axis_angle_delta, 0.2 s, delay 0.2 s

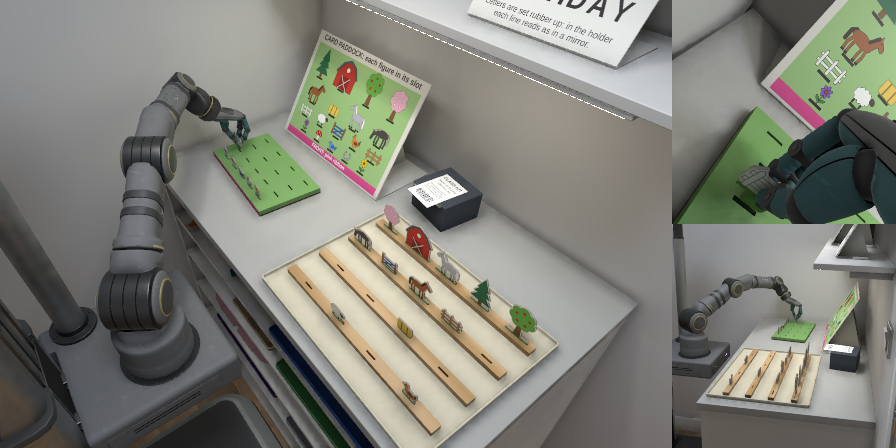R 478 447 53, 7 -2 -100, 98 -18 7, 0, tips 14 32 104, 20 42 105, 4 45 105. Base. Camera 37 -617 769, 43 59 -68, 80 -59 -1

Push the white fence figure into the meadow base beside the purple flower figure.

position: -0.1 0.0 -1.3; rotation: -0.87 -0.22 -0.45 0.7; thumb: 0.2 1.3 -0.5; index: -0.3 -1.0 -0.5; middle: -0.1 -0.4 -0.2
base: 0.0 0.0 0.0
